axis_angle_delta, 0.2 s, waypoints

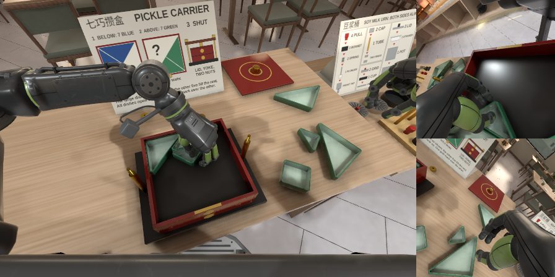R 370 -369 220, -1 -1 -100, 93 38 -1, 18, tips 15 30 125, 24 63 126, 7 63 125, -10 40 66, -21 39 60. L 328 25 80, 2 3 -100, 46 89 4, 18, tips 14 -30 124, 24 -63 125, 7 -63 126, -10 -42 59, -21 -39 54. Base. Head 0 55. Camera 93 -2 500, 57 0 -82, 0 -100 0

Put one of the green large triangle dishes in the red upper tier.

right position: 0.0 0.0 0.0; rotation: -0.92 -0.40 0.00 0.1; gripper: 1.8; thumb: 0.0 0.0 0.0; index: 0.0 0.1 0.0; middle: 0.0 0.0 0.0; ring: 0.0 0.0 0.0; little: 0.0 0.0 0.0
left position: 0.0 0.0 0.0; gripper: 1.9; thumb: 0.0 -0.1 0.0; index: 0.0 -0.1 0.0; middle: 0.0 -0.1 0.0; ring: 0.0 0.1 0.4; little: 0.0 0.0 0.3
base: 0.0 0.0 0.0
head: -0.1 -0.4
